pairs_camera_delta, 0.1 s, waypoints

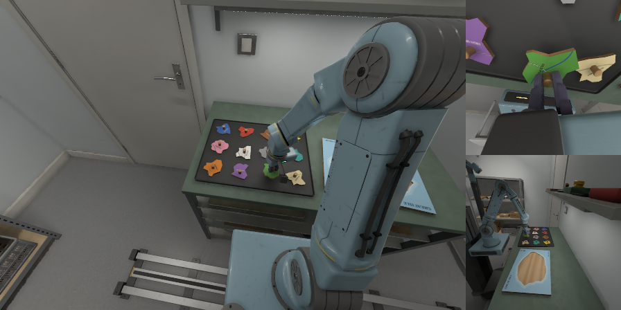R 152 55 680, 1 60 80, 95 -25 18, 13. Base. Camera 637, 0 -61 -79

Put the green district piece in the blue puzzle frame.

position x=+21 y=-8 z=-11 rotation rx=+0.0 ry=+2.3 rz=+2.9 grip=-13 | base forward=+0 left=+0 turn_left=+0.0
